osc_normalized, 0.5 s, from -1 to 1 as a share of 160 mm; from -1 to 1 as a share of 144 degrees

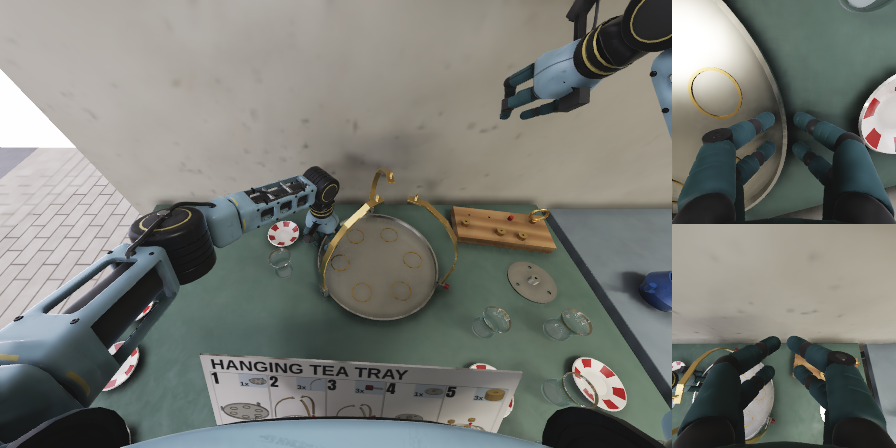R 579 -332 409, 64 1 -77, 0 -100 -1, 5, tips 19 -11 131, 19 11 131, -19 18 131, -19 -18 131. L 544 34 19, -1 0 -100, 41 91 0, 19, tips 19 17 130, 19 -18 131, -19 -17 131, -19 17 131. Base. Head 0 52. Camera 129 -2 633, 61 0 -79, 0 -100 0

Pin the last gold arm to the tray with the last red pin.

[0.025, -0.028, -0.066, -0.047, 0.012, 0.048, 0.62, 0.000, -0.050, 0.000, 0.000, 0.050, 0.000, 0.000, 0.007, 0.000, 0.000, -0.008, 0.000, 0.001, 0.000, 0.092, 0.000, 0.000, 0.000, 0.64, 0.000, 0.000, 0.000, 0.000, 0.011, 0.005, 0.000, 0.010, 0.001, 0.000, -0.008, 0.002, 0.000, 0.000, 0.000, 0.000, 0.000]
